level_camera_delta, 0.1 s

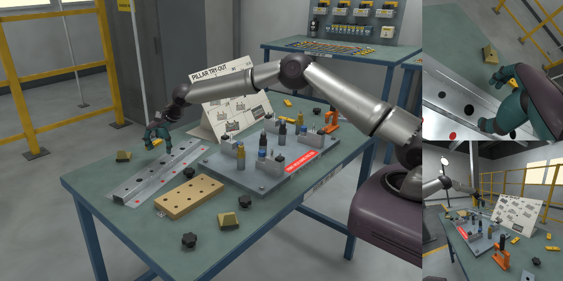R -203 538 1029, 0 100 0, -86 0 50, 63, tips 15 8 124, 24 86 125, 7 86 125, -10 40 66, -21 39 60. Base. Camera 591, -2 45 89, 100 4 0

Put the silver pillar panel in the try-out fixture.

R500500501500500500499t500500500i500500500m500500500r500500500l500500500 B473513501
